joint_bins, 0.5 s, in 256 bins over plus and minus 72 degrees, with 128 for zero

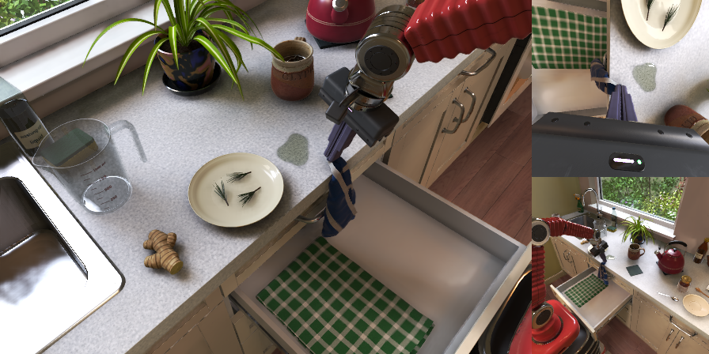R joints -11 16 108 -6 40 -67, 590 95 323, 28 -1 -96, 95 -14 28, 1. Camera 292 552 882, 48 -44 -76, -73 -68 -7

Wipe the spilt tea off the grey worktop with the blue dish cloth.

129 135 119 128 128 127 0
